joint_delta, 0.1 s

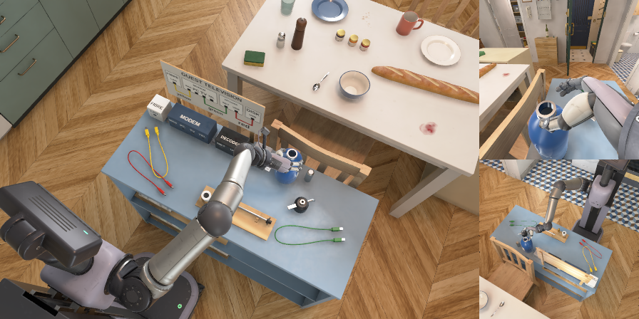R joints 125 23 21 74 75 62 -6, 674 -345 192, 74 -20 -64, -26 -97 0, 60, tips 12 3 104, 20 75 105, 5 75 105, -8 34 55. Torso joints 725. Base. Camera 94 -430 1352, 38 19 -91, 47 -88 1

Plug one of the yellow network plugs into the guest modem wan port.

R561514492574497521512499t500500500m500500500r500501499 B500500500
